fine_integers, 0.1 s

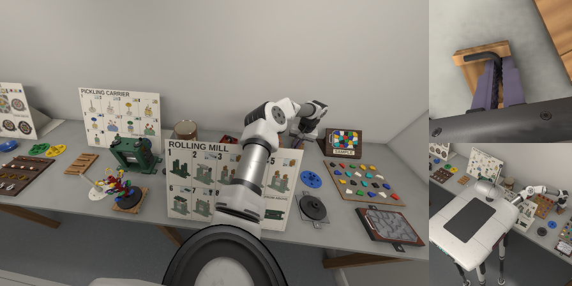R 825 -334 901, -1 0 -100, 31 95 -1, 6. Base. Head 9 46. Camera 250 12 1458, 69 10 -72, 15 -99 0
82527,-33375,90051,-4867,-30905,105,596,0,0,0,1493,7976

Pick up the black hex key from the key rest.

82528,-33374,91451,-4874,-30901,112,0,-10,19,0,1466,7976
